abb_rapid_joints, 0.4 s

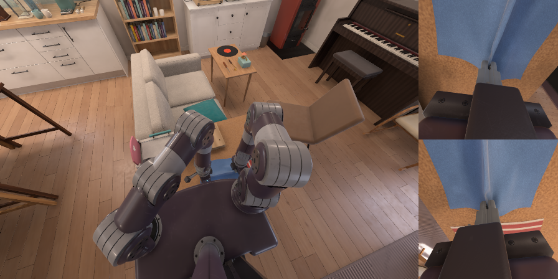R joints 23 4 89 89 -162 3 46, 232 -265 41, -1 -1 -100, 100 5 -1, 3. L joints -54 64 -3 122 1 -3 -33, 244 -64 41, -1 1 -100, -100 -6 1, 4. Torso joints 760. Base. Camera 6 -22 861, 50 -16 -85, -30 -95 0
T_ROB_R: MoveAbsJ [22.5,4.3,89.4,89.3,-161.8,2.8,46.3], vmax, fine, tool0;
T_ROB_R: g_MoveTo 3.1;
T_ROB_L: MoveAbsJ [-53.9,64.3,-2.6,122.4,0.8,-3.3,-33.2], vmax, fine, tool0;
T_ROB_L: g_MoveTo 3.6;
Set_torso [760.5];
Set_base [0.0,0.0,0.0];

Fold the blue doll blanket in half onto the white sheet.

T_ROB_R: MoveAbsJ [22.3,2.4,79.2,101.3,-158.7,2.6,43.5], vmax, fine, tool0;
T_ROB_R: g_MoveTo 2.4;
T_ROB_L: MoveAbsJ [-54.0,58.3,-3.4,126.0,1.3,0.0,-33.8], vmax, fine, tool0;
T_ROB_L: g_MoveTo 6.0;
Set_base [-0.2,0.0,0.0];
